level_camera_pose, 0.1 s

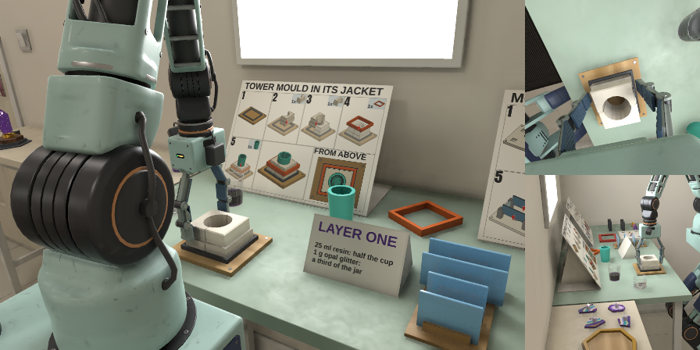R -135 375 736, -1 100 1, 55 0 84, 98. Base. Camera 1230, -2 36 93, 100 6 0
R466594434499600501555500584098 B500500500

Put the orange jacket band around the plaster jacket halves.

R466591434
